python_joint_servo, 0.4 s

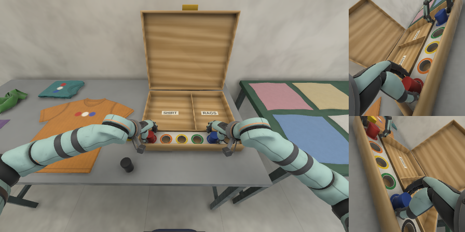R joints 38 50 -28 125 63 -88 55, 498 -164 52, 13 0 -99, 88 46 12, 44, tips 13 11 104, 17 67 105, 4 68 105. L joints 57 54 -51 122 61 -80 71, 500 100 52, 9 -4 -99, -87 48 -10, 44, tips 13 -11 104, 17 -68 105, 3 -68 106. Torso joints 187. Base. Head 0 35. Camera 184 0 506, 69 0 -73, 0 -100 0
right.servo_j([0.659, 0.877, -0.490, 2.187, 1.097, -1.535, 0.968])
right.gripper.move(0.044)
right.move_thumb(0.013, 0.011, 0.104)
right.move_index(0.017, 0.067, 0.105)
right.move_middle(0.004, 0.068, 0.105)
left.servo_j([0.998, 0.941, -0.894, 2.135, 1.067, -1.403, 1.239])
left.gripper.move(0.044)
left.move_thumb(0.013, -0.011, 0.104)
left.move_index(0.017, -0.068, 0.105)
left.move_middle(0.003, -0.068, 0.106)
torso.move(0.187)
base.move(0.000, 0.000, 0.000)
head.move(0.001, 0.612)

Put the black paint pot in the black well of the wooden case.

right.servo_j([0.698, 0.899, -0.477, 2.207, 1.159, -1.581, 1.004])
left.servo_j([1.036, 0.959, -0.878, 2.158, 1.129, -1.440, 1.260])
left.gripper.move(0.045)
left.move_thumb(0.013, -0.011, 0.105)
left.move_index(0.017, -0.067, 0.105)
left.move_middle(0.003, -0.067, 0.106)
head.move(0.003, 0.612)
